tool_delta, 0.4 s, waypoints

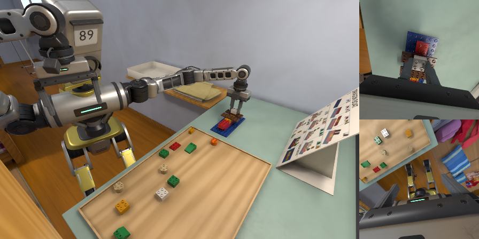R -288 244 436, 0 100 0, -83 0 -56, 110. L 311 487 833, 0 100 0, 75 0 -66, 30. Base. Camera 563, 1 56 83, 100 -1 0

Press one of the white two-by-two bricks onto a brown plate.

R500500500 L500500513500500500470 B500500500
